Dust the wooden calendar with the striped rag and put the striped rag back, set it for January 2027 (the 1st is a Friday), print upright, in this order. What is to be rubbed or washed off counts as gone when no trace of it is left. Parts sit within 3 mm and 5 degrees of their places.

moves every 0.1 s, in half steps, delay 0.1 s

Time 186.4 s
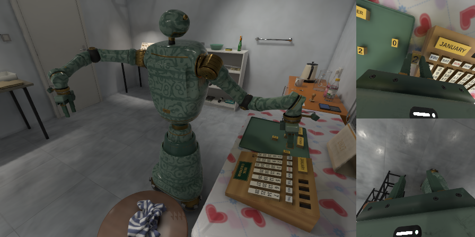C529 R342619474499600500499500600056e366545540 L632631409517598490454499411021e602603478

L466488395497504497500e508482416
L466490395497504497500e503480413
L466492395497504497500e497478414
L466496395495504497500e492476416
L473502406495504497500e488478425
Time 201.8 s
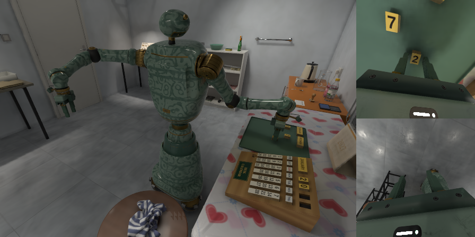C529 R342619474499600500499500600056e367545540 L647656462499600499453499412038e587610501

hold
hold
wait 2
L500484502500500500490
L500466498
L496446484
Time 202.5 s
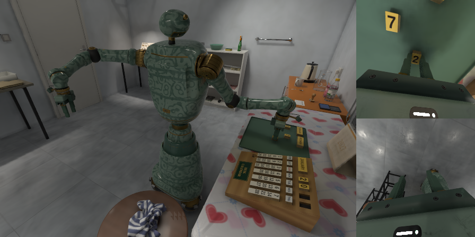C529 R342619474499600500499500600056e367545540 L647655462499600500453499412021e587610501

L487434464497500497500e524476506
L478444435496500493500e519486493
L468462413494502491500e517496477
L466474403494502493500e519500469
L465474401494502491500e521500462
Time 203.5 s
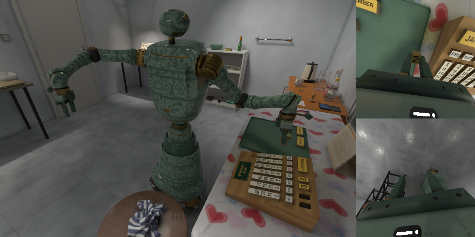C529 R342618474499600500499500600056e367545540 L633635422512599493451500413021e598605488

L467482401495502495500e519490427
L467484401495500495500e516486424
L465486401e511484419
L465490401498500499500e506484416
L467490401497502497500e501482413
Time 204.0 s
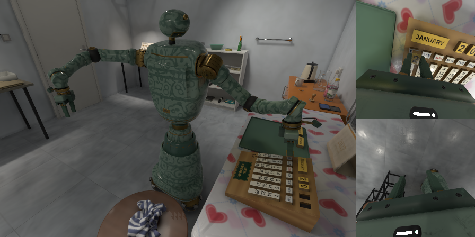C529 R342618474499600500499500600056e367545540 L624631395517598489451499413021e603602468

L467492401e495478415
L467492399e491472414
L467492399498500499500
L465494401495502497500
L468498403
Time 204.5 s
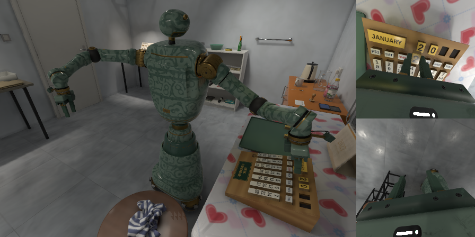C529 R342618474499600500499500600056e367545540 L615629368520597489451500413021e603594444

L475506414498500499500
L488516441498500499500
L499526471
L502524491
L501516498
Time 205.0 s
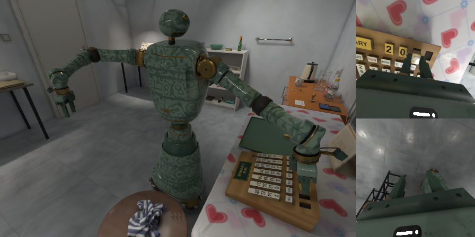C529 R342619474499600500499500600056e367545540 L610632349522597487451500413021e597586428

L502510500
hold
L500502502
L500500502
hold
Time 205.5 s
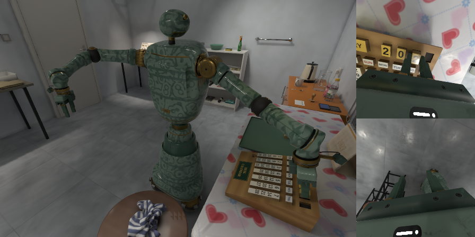C529 R342619474499600500499500600056e367545540 L610634349522597487450499413021e597587428

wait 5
L500498502
hold
hold
hold
hold
L500500500
L502504500
L502506500
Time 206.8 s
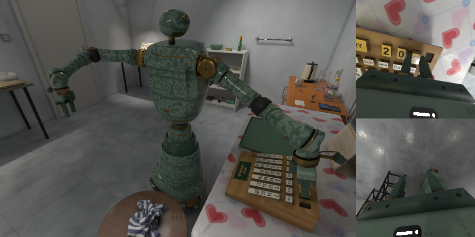C529 R342619474499600500499500600056e367545540 L611634349522597487450499413021e597587428

L502508500
L502510500
L502510500
L504508499
hold
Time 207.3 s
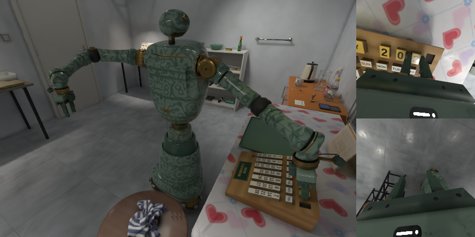C529 R342619474499600500499500600056e367545540 L611637349522597487450499413021e596588428

hold
L500500502500500500510
L500500502500500500504
hold
L500498500
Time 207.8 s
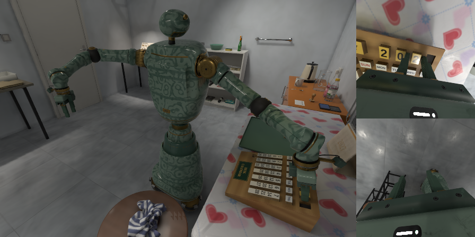C529 R342619474499600500499500600056e367545540 L611637349521597487450499413025e596588428

hold
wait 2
L497482503
L494466510
L505462536500500502500
L520466565e527518553
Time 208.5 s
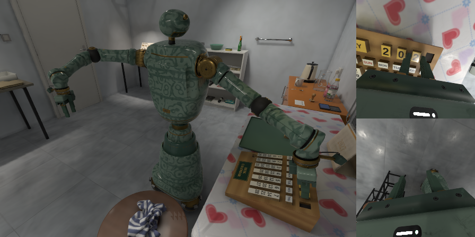C529 R342619474499600500499500600056e367545540 L610634350521597487450499413025e597587429

L536482588503500503500e526532572
L547498600503498505500e522538581
L550508603503498505500e517536584
L553508606505498503500e511532586
L551508607505498503500
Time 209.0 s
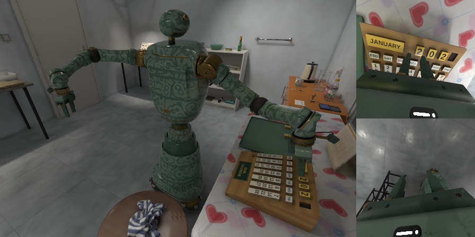C529 R342619474499600500499500600056e366545540 L620630372518598488450498413025e604595448

L551510607505498505500
L552512604505498505500
L552512604503500505500e496516575
L552512604503500505500e491516570
L550514603505498505503e489512564
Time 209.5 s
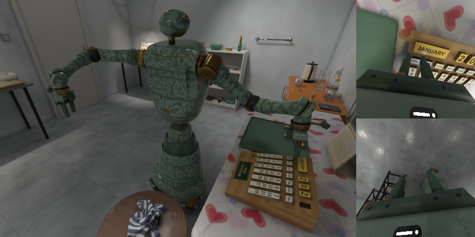C529 R342619474499600500499500600056e367545540 L633632400514599490451498413025e604601470

L552516603505498505500e490506560
L552516601506498507503e491502554
L552516603506498507500e491500548
L554516602504498507500e492500543
L553518598503498505500e494498534
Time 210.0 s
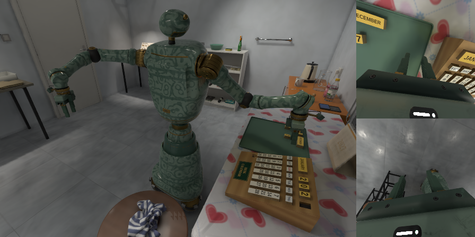C529 R342619474499600500499500600056e367545540 L647636427508599494453499412031e601603486

L553518598505498505505e495494530
L553518600506498507500e500490525
L552520601506498507500e505488519
L551522597506498507500e506486515
L547524589505500505500
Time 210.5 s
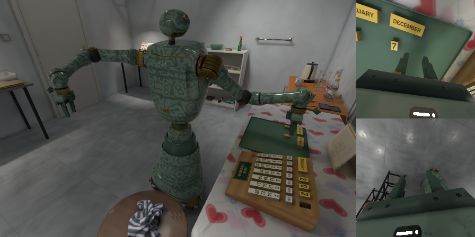C529 R342619474499600500499500600056e367545540 L661641454502600497454498411036e601601493

L531530558503500503500
L514534525502500500503
L505524505
L502512501
L500504500
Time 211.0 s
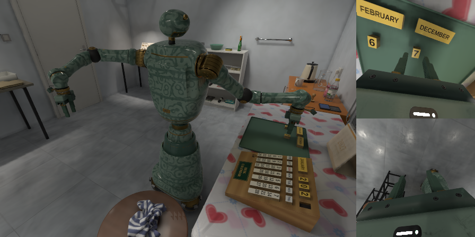C529 R342619474499600500499500600056e367545540 L668648467499600499454499411039e602599494

hold
hold
hold
hold
L500514498500498502500
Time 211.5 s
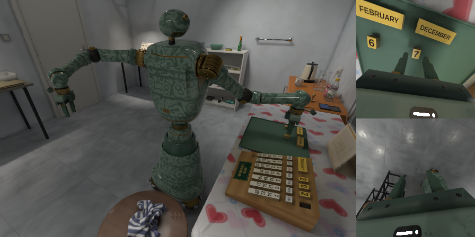C529 R342619474499600500499500600056e367545540 L668648467500600500454500411039e602599494

L500528498
L500532498500498500500
L500528498
L500518500
L500508500
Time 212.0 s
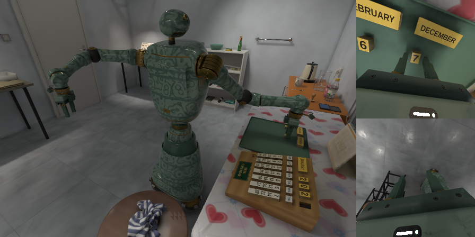C529 R342619474499600500499500600056e367545540 L668655467499600500455499410039e601601493

hold
hold
L500498500500500500475
hold
hold
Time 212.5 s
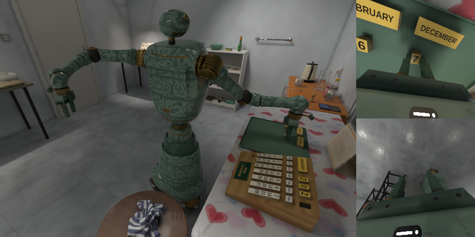C529 R342619474499600500499500600056e367545540 L668656467499600500455500410021e601601493

hold
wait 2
L500482502500500500490
L500464498
L489444480500500498500
L477434456497500497500e497502503
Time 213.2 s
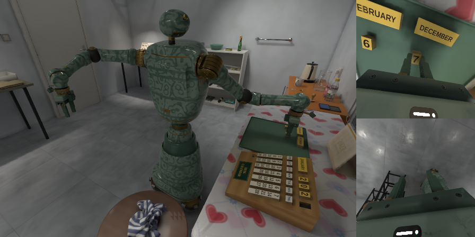C529 R342618474499600500499500600056e367545540 L668650466500600500455500410021e601600494

L462446431497502495500e492512494
L451464411497502495500e492516485
L447474402494502493500e493514481
L447474400494502493500e497510478
L447474402494502493500e502506475
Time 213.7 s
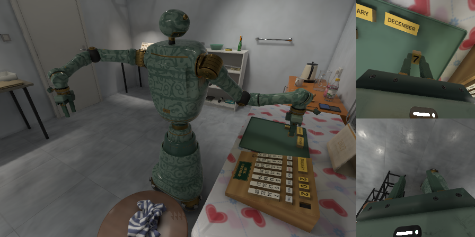C529 R342618474499600500499500600056e367545540 L657639445506600496454500411021e600603492

L447476400494502493500e507504469
L446476398494504493500e509500463
L447478400494504493500e510498456
L448478399494502491500e510496450
L448482399494502493500e511496444
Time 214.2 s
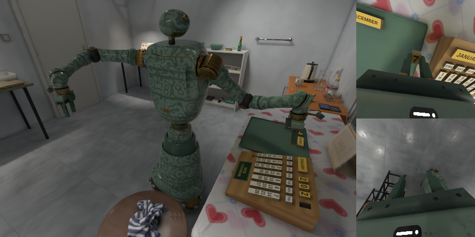C529 R342618474499600500499500600056e367545540 L642632418513599492452500412021e601603483

L448484399495502495500e511492437
L448486399e510486432
L448488399497500497500e508482424
L450492399e503482421
L450494397498502499500e498480418
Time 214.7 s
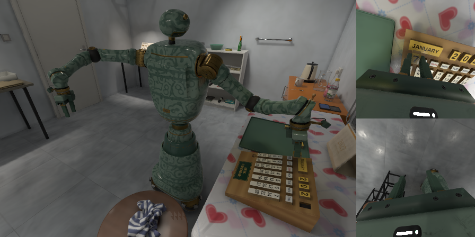C529 R342618474499600500499500600056e367545540 L628629391518598490452500413021e604600465

L450494397498502499500e494476417
L448496399498502499500
L448496397495502497500
L450496399
L450496397
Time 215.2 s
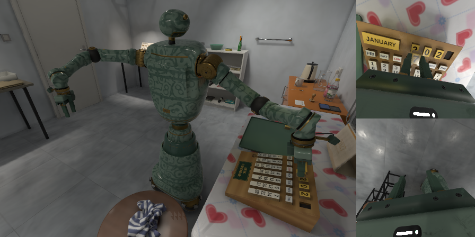C529 R342619474499600500499500600056e367545540 L615628363520597488451500413021e603592442

L453500400498500499500e462460413
L459506409e450474422
L476516438496502499500
L494526468
L503528489
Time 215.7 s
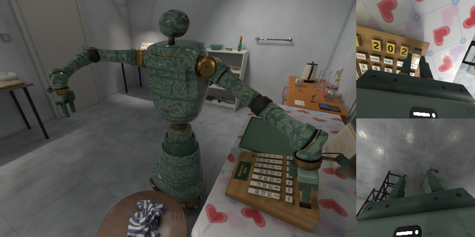C529 R342619474499600501499499600056e367545540 L605630342522597487450500413021e593583421

L503518497
L502510500
hold
hold
L500500500
hold
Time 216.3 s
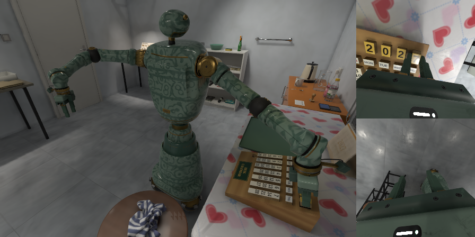C529 R342619474499600500499500600056e366545540 L606634341521597486450499413021e591585420

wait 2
L500500502
L498502500
L498504500
L502508500
L504510499
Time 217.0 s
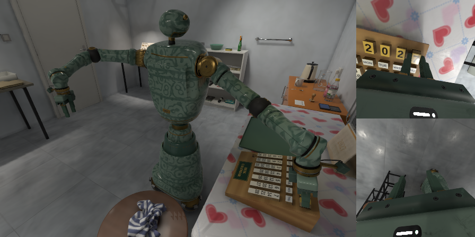C529 R342619474499600500499500600056e366545540 L605635341521597487450499413021e591585420

L502508500
L502506500
L502506500
hold
hold
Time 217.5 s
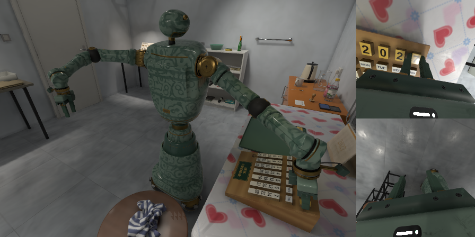C529 R342619474499600500499500600056e366545540 L606637340521597487450499413021e590585420

L500502500500500500510
L500502500500500500504
hold
hold
hold
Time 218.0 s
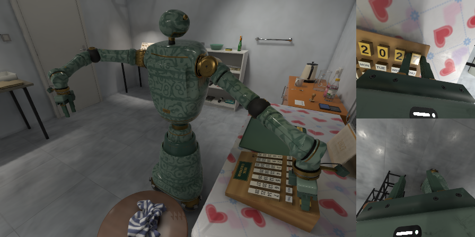C529 R342619474499600500499500600056e366545540 L606637340521597487450499413025e590585420

hold
L499484502
L493466506
L485440516
L474424529500500500521
L465428550
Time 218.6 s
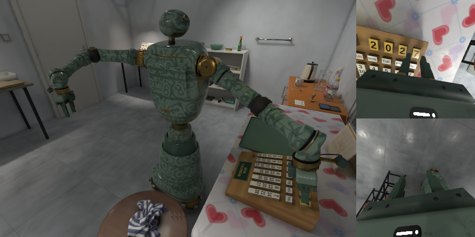C529 R342619474499600500499500600056e366545540 L604628342522597486450499413025e593584421

L458442570502500501536
L455456583
L452462588500500500520
L452464590
L452466588502500501518e546458544
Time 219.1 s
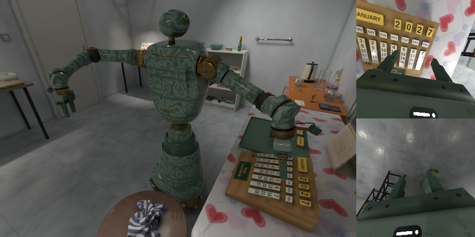C529 R342619474499600500499500600056e366545540 L592614362522597485450498414086e603584433

L451466586e546438538
L454468581502500501506e539436532
L466478564e526448522
L477486541e515464513
L487492522
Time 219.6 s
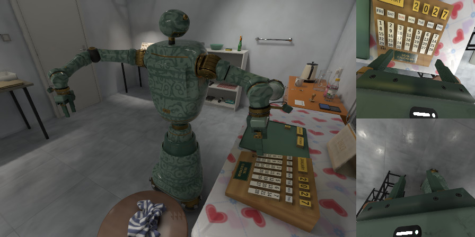C529 R342619474499600500499500600056e367545540 L581607382522597486450498414110e613572443

L494496510
hold
L500500502
hold
hold
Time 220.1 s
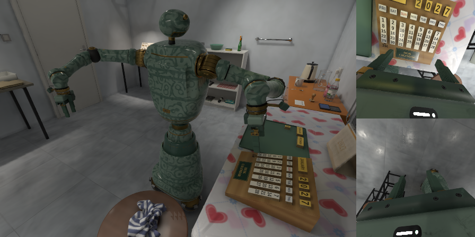C529 R342619474499600500499500600056e367545540 L580606384521597486450499413110e614569444

hold
hold
hold
hold
hold
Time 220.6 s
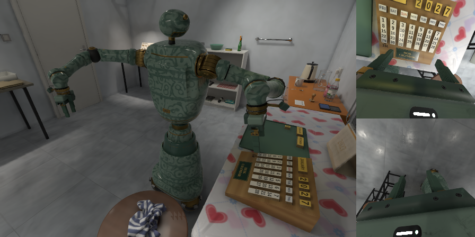C529 R342619474499600500499500600056e367545540 L580606384521597487450499413110e614569444

done
